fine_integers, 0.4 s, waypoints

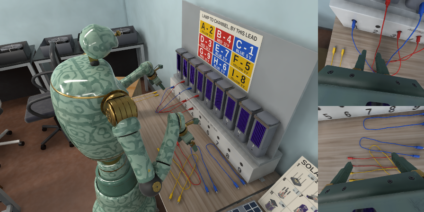R 359 -273 152, 37 1 -93, 1 -100 -1, 110. L 525 237 163, 49 -10 -86, -19 -98 0, 27. Base. Camera -108 -829 981, 38 68 -63, 85 -53 -6
35934,-27292,15224,-30746,-56,-5971,11000,52483,23693,16270,29672,-2866,8003,2703,0,0,0

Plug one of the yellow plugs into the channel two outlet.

35966,-27288,15211,-30762,-53,-5971,11000,53475,35305,12916,29643,-3154,7949,2703,6,-3,-1
